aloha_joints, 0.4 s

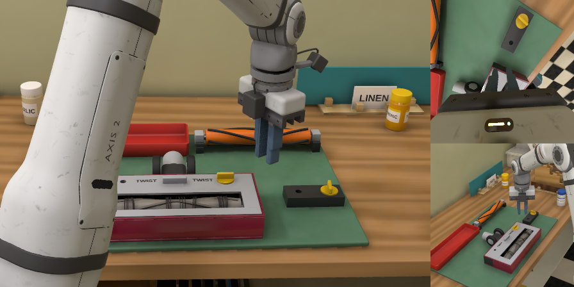R joints 13 21 102 -1 57 25, 559 -119 108, 1 -1 -100, -61 -79 0, 18. Torso joints 418. Base. Camera -309 -279 587, 85 24 -47, 29 -96 3
[0.231, 0.365, 1.772, -0.010, 0.993, 0.434, 0.16, 0.418, 0.000, 0.000, 0.000]

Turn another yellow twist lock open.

[0.128, 0.292, 1.882, -0.002, 0.960, 1.020, 0.16, 0.418, 0.000, 0.000, 0.000]
